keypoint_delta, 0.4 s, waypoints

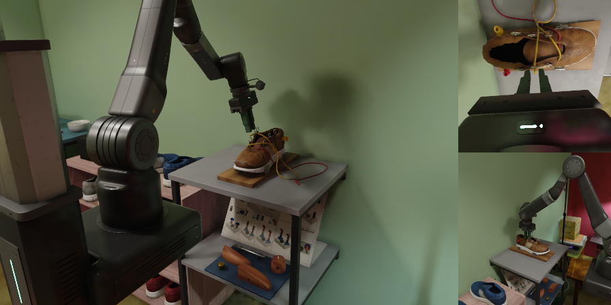R 67 309 1203, 24 97 0, -55 13 -82, 17. Base. Camera 1253, -1 32 95, 100 3 0

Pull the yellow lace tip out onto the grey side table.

R501520502 B500500500
